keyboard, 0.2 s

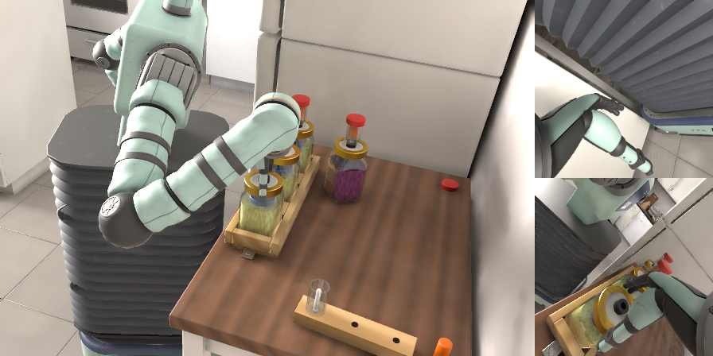R 37 561 849, 0 100 1, 7 -1 100, 81, tips 10 -10 103, 19 89 104, 4 89 105. L -207 1008 1489, 0 100 0, -68 0 73, 81, tips 13 10 103, 18 -89 104, 3 -89 105. Base. Camera 1521, 4 55 84, 100 -8 0

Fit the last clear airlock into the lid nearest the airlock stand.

R> r7
